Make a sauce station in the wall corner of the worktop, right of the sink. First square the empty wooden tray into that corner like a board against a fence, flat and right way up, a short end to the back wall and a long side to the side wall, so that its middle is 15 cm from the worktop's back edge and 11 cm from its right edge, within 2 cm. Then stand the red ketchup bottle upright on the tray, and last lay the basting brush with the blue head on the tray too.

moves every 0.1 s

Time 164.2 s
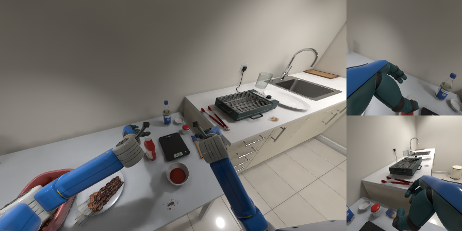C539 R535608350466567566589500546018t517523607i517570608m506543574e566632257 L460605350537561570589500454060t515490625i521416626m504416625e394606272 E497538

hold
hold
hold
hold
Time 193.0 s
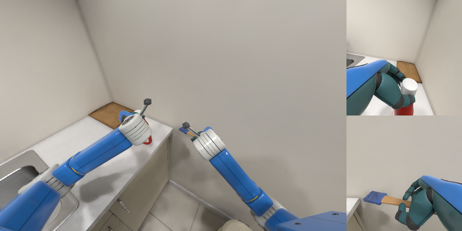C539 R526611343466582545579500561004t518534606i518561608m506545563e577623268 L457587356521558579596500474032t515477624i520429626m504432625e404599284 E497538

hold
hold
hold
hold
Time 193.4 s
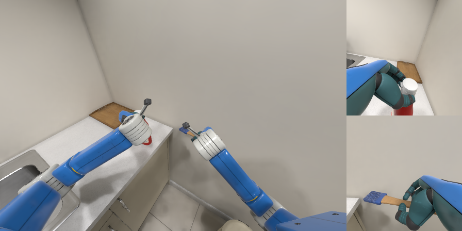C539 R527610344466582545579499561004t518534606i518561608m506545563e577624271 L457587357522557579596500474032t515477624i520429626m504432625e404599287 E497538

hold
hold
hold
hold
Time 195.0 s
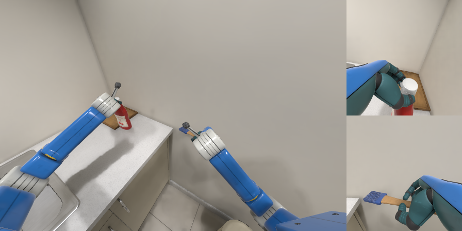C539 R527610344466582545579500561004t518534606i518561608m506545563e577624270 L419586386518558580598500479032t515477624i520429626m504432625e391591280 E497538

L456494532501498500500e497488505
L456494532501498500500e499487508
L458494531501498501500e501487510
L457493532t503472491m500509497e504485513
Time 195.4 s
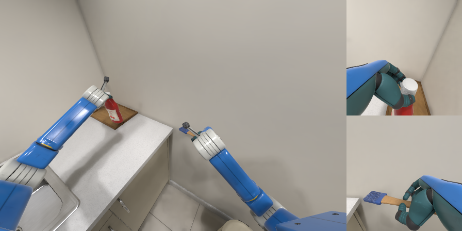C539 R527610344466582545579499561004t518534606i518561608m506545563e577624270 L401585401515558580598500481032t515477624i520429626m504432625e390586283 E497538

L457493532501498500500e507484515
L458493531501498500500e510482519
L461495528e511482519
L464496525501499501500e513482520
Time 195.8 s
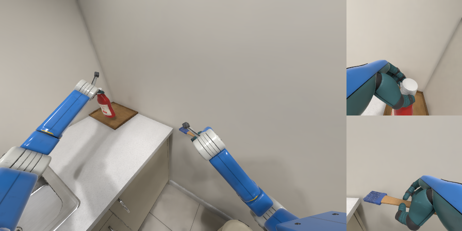C539 R527611344466582545579499561004t518534606i518561608m506545563e578624270 L384585414514558581599500483032t515477624i520429626m504431625e393580289 E497538

L468499522e514482519
L471500518501499500500
L475502515
L479505512
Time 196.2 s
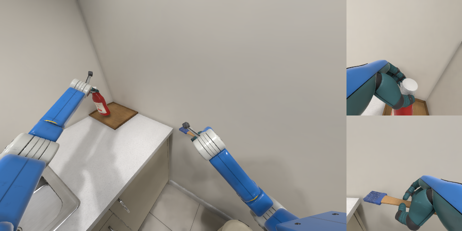C539 R527610344466582545579499561004t518534606i518561608m506545563e578624270 L371588422513557581599499484032t515477624i520429626m504431625e399573295 E497538

L488508506
L497510501
L502505498
hold
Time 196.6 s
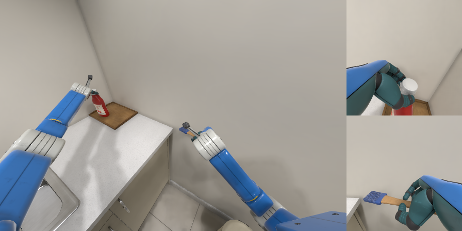C539 R527610344466582545579500561004t518534606i518561608m506545563e578624270 L369592424513557581599500484032t514477624i520429626m504431625e402572298 E497538

hold
hold
hold
L503495497
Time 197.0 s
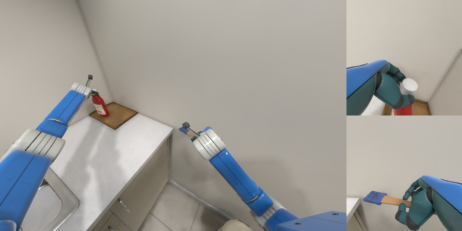C539 R527610344466582545579499561004t518534606i518561608m506545563e578624270 L369592424513557581599500484032t514477624i520429626m504431625e402572298 E497538

Rt500505498i501495497 L504494497
L504494496
hold
Rt500503498i500497498m500500501
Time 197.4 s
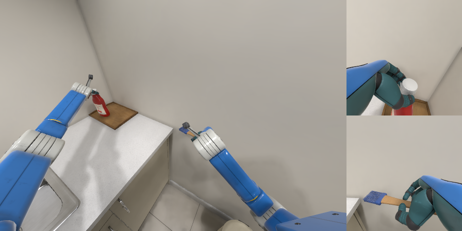C539 R527610344466582545579500561004t518534606i519561608m506545562e578624270 L369592424513557581599500484032t514477624i520429626m504431625e402572297 E497538

Rt500504498i500496498
Ri500495498 L502495497
Rt500505498 L502496497
L502498497
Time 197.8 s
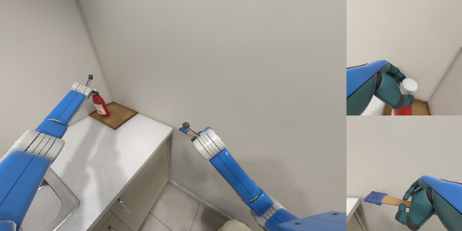C539 R527610344466582545579500561004t518534606i518561608m506545563e578624270 L369592424513557581599500484032t514477624i520429626m504431625e402572297 E497538

Rt500504498i501496498 L502500497
Rt500505498 L502501497
Ri501495497 L502500497
Rm500500499 L502501496
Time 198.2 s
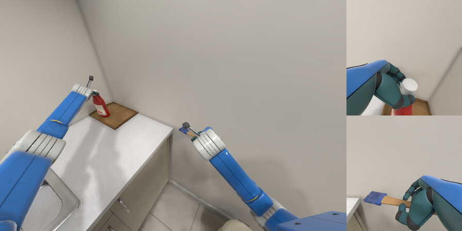C539 R527610344466582545579499561004t517534607i518561608m506545563e578624270 L369593424513557581599500484032t514477624i520429626m504431625e402573298 E497538

L501503496
L501496497
Rt501504498i501496498
Rm500500501
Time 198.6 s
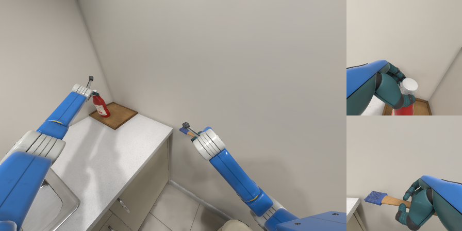C539 R527610344466582545579500561004t518533607i518560608m506545563e577624270 L369594424513557581599500484032t515477624i520429626m504431625e402573298 E497538

hold
hold
hold
Rt500505497m500500501 L503496500498500502500
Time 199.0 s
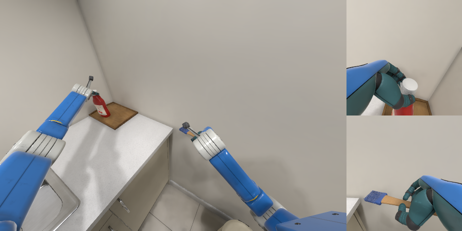C539 R527610344466582545579499561004t518534607i518560608m506545563e577624270 L369593424513557581599500484032t515477624i520429626m504431625e402573298 E497538

L505496503497500503500
Rm500500499 L507496504497500503500
L506496503497500503500
L505496501
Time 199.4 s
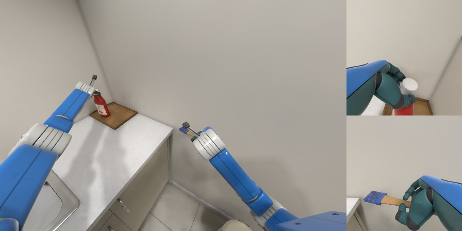C539 R527610344466582545579500561004t518534606i518561608m506545563e577624270 L371594426511561578599503484032t515477624i520429626m504432625e406569301 E497538

hold
hold
hold
L501498498500500500500t502485497i501510498m500504499
Lt499500500i500501500m500501500
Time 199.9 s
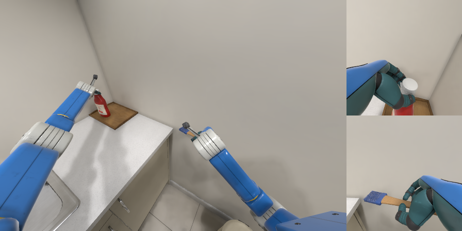C539 R527610344466582545579499561004t518534606i518561608m506545563e577624270 L371594426511562578599503484032t515477624i520429626m504432625e408568302 E497538

Lt500502500i500498500m500498500
Lt500504500i499496500m500495500
Lt500509500i500490500m500489500
Lt500511499i500490499m500488500
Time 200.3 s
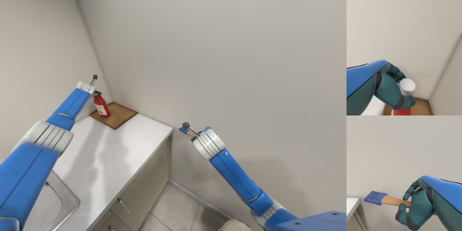C539 R527610344466582545579500561004t518534606i518561608m506545563e577624270 L371593426511562578599503484040t515481625i520425626m504428625e408568302 E497538

Lt500507500i501494500m500491500
Lm500496500
Li501500500m500499500
Lt500499500
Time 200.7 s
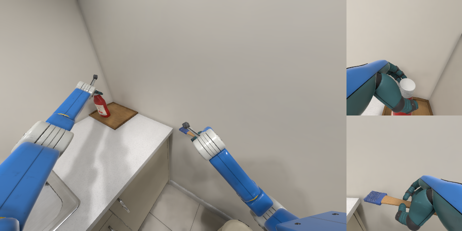C539 R527610344466582545579500561004t518534606i518561608m506545563e577624270 L371594426511562578599503484058t515490625i521417626m504417625e408568302 E497538

hold
hold
hold
hold
L500499498
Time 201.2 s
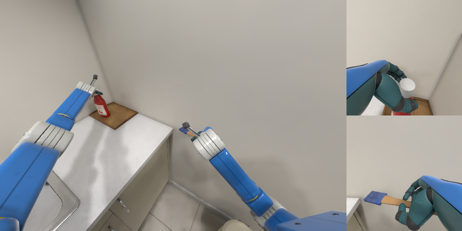C539 R527610344466582545579500561004t518534606i518561608m506545563e577624270 L371594426511562578599503484057t515489624i521418625m504417625e408568302 E497538

L500500498
hold
hold
hold
L500489487
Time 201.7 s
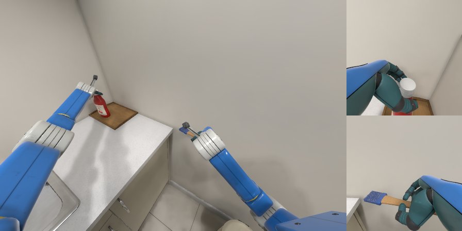C539 R527610344466582545579500561004t518534606i518561608m506545563e577624270 L371594426511562578599503484057t515489624i521418625m504417625e408568303 E497538

L500480477
L502477468
L509478467
L522485465501501500500
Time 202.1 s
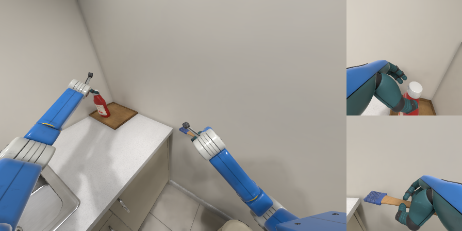C539 R527610344466582545579500561004t518534606i518561608m506545563e577624270 L371588418510562578599503484057t515489624i521418625m504417625e395576292 E497538

L535492465501502499500e478518473
L544498465501502499500e483517476
L547499465501502499500
L548500464501502499500
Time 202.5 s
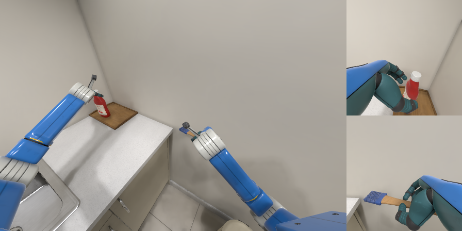C539 R527610344466582545579500561004t518534606i518561608m506545563e577624270 L387585402513560579598503482057t515489624i521418625m504417625e387583282 E497538

L548500465501502499500
L548499465501502499500
L548500465501502499500e500512491
L548500465501502499500e501511493
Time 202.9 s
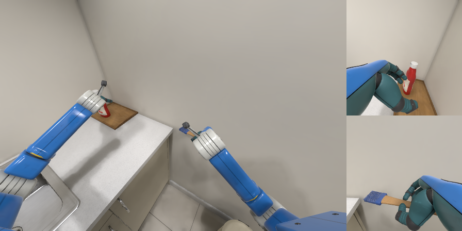C539 R527610344466582545579500561004t518534606i518561608m506545563e577624271 L404586390515559579598502480057t515489624i521418625m504417625e386589277 E497538

L548500465501502499500e504512496
L548500466501502499500e508513499
L548500465501502499500e510513501
L548500466501502499500e512512504
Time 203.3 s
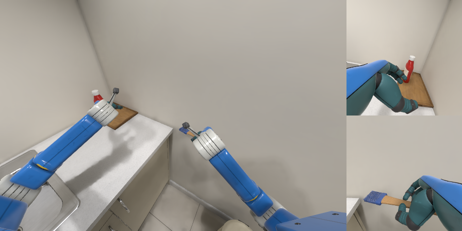C539 R527611344466582545579500561004t518534606i518561608m506545563e577624270 L425587374518557580597501477057t515489624i521418625m504417625e388594276 E497538

L548501465501502499500e514512506
L547500466501502499500e517512508
L546500467501502499500e519512510
L539499472501502499500e518509510
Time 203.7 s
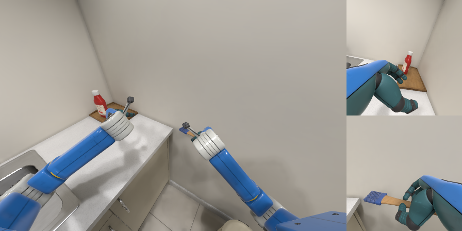C539 R527611344466582545579500561004t518534606i518561608m506545563e577624270 L441587362521556581597501475057t515489624i521418625m504417625e395599278 E497538

L530500478e515507508
L517500487e509504505
L507499494
hold
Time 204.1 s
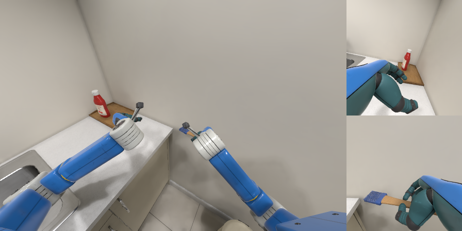C539 R526611344466582545579500561004t518534606i518561608m506545563e577624271 L451588355522555581596500474057t515489624i521418625m504417625e399601281 E497538

hold
Rt501506497
hold
L499499500
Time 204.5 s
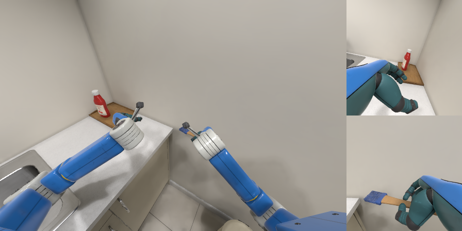C539 R526611344466582545579500561004t518534606i518561608m506545563e577624271 L452588355522555581596500473057t515489624i521418625m504417625e399601281 E497538

hold
L499499500
hold
hold
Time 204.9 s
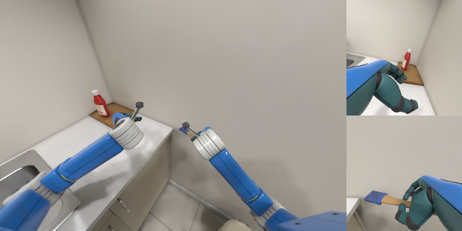C539 R526611344466582545579500561004t518534606i518561608m506545563e577624271 L451588355522555581596500473057t515489624i521418625m504417625e399601281 E497538

hold
B500500503
B499500512
B498501526
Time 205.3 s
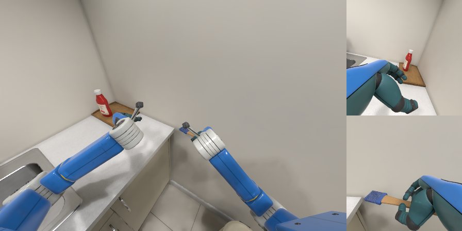C539 R526611344465582545579500561004t518534606i518561608m506545563e577624270 L451588355522555580596500473057t515489624i521418625m504417625e398601280 E497538

B497502540
B496502552
B495502561
B495502568
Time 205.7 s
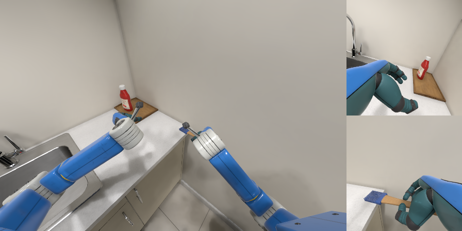C539 R526611344466582545579500561004t518534606i518561608m506545563e579624268 L451588355522555580596500473057t515489624i521418625m504417625e400601283 E497538

B495502572
L500498498501500500500 B495502572
L501498499 B494502571
B495502565
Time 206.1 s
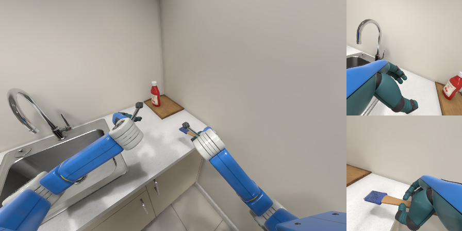C539 R527611344466582545579499561004t518534606i518561608m506545563e579624269 L451588355522554581596500473057t515489624i521418625m504417625e400601283 E497538

B496502555
B497502545
B497501533
B498500519
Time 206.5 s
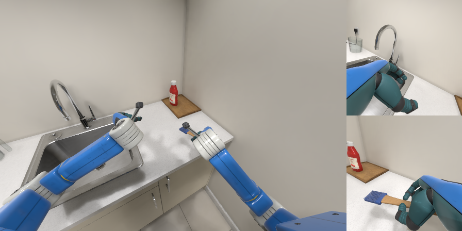C539 R527610344466582545579499561004t518534606i518561608m506545563e578624270 L451588355523554581596500473057t515489624i521418625m504417625e400601281 E497538

B500500509
B503501512
B507503526
B511504542
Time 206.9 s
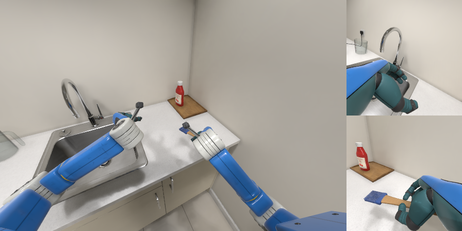C539 R526611344465582545579500561004t518534606i518561608m506545563e577624269 L451587356522554581596501473057t515489624i521418625m504417625e398601282 E497538

B513505553
B515507563
B516508569
B516507571
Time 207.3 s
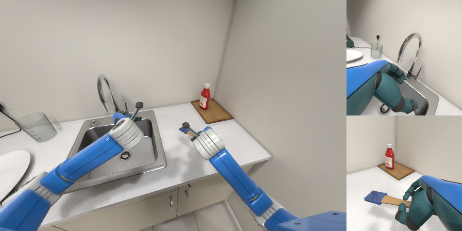C539 R526611344466582545579500561004t518534606i518561608m506545563e579624267 L451588355522554581596500473057t515489624i521418625m504417625e400601282 E497538

B516506569
B515506564
B513505555
B510504543
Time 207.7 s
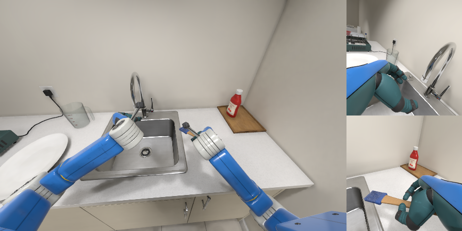C539 R527611344466582545579499561004t518534606i518561608m506545563e579624268 L451588355523554581596500473057t515489624i521418625m504417625e400601281 E497538

B507503530
B503502515
hold
hold
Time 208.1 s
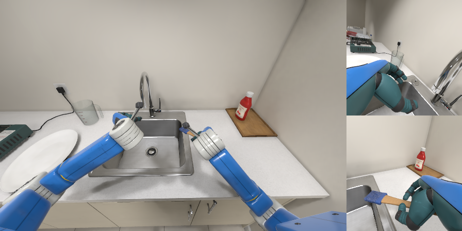C539 R527610344466582545579499561004t518534606i518561608m506545563e578624271 L451588355522554581596500473057t515489624i521418625m504417625e399601280 E497538

hold
hold
hold
hold
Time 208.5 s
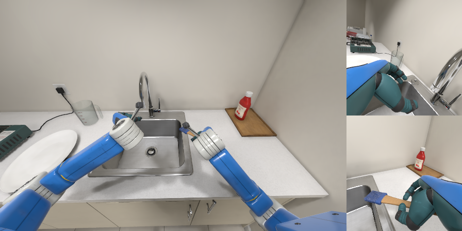C539 R526611344466582545579500561004t518534606i518561608m506545563e577624270 L451588355522554581596500473057t515489624i521418625m504417625e398601280 E497538

hold
hold
R516500503500502500500
R532502507500505500500
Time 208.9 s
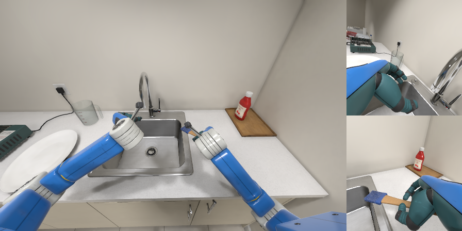C539 R531611345467582546580499560004t518534606i518561608m506545563e578624270 L451588355522554581596500473057t515489624i521418625m504417625e399601281 E497538

R545504510501507500500
R550504512501508501500e524497484
R553504512501508501500e524496484
R553504512501508500500e522495485
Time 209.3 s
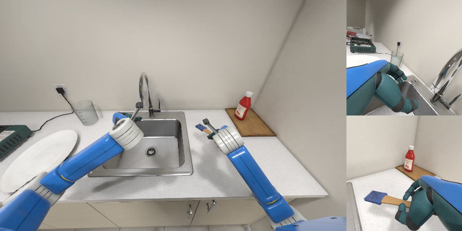C539 R551613350471582550586500551004t518534606i518561608m506545563e587623263 L451588355522554581596500473057t515489624i521418625m504417625e398601281 E497538

R553505512501508500500e520496486
R553504513501509500500t500505497i500497499e518495488
R553505513501509500500t500506497i500496499e515495490
R553505513501509500500e514494491
